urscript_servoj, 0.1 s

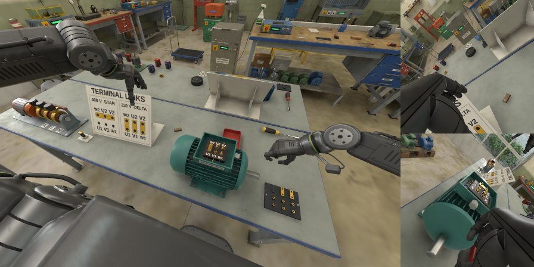R joints 95 58 -108 110 117 -49 -52, 444 -156 229, 0 1 -100, 1 100 1, 9, tips 15 24 90, 15 55 92, 6 36 63, -8 34 55, -18 33 50. L joints 8 109 4 124 84 -64 53, 443 369 404, 0 0 -100, -98 -21 0, 81, tips 13 10 103, 18 -89 104, 3 -90 105, -11 -90 102, -24 -88 86. Torso joints 812. Base. Camera 126 26 678, 61 21 -77, 33 -94 0
servoj([1.6523, 1.0207, -1.8868, 1.9219, 2.0398, -0.8485, -0.9102]) # right
rq_move(227) # right
set_thumb([0.015, 0.024, 0.090]) # right
set_index([0.015, 0.055, 0.092]) # right
set_middle([0.006, 0.036, 0.063]) # right
set_ring([-0.008, 0.034, 0.055]) # right
set_little([-0.018, 0.033, 0.050]) # right
servoj([0.1347, 1.9035, 0.0667, 2.1712, 1.4602, -1.1164, 0.9180]) # left
rq_move(0) # left
set_thumb([0.013, 0.010, 0.103]) # left
set_index([0.018, -0.089, 0.104]) # left
set_middle([0.003, -0.090, 0.105]) # left
set_ring([-0.011, -0.090, 0.102]) # left
set_little([-0.024, -0.088, 0.086]) # left
set_torso([0.812])
set_base([0.000, 0.000, 0.0000])

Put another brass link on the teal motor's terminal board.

servoj([1.5596, 1.1099, -1.8912, 1.8347, 2.0845, -0.8761, -1.1259]) # right
rq_move(225) # right
set_thumb([0.015, 0.023, 0.091]) # right
set_index([0.014, 0.055, 0.091]) # right
set_middle([0.006, 0.036, 0.062]) # right
servoj([0.1317, 1.9041, 0.0672, 2.1714, 1.4583, -1.1154, 0.9193]) # left
set_base([0.000, 0.000, -0.0001])
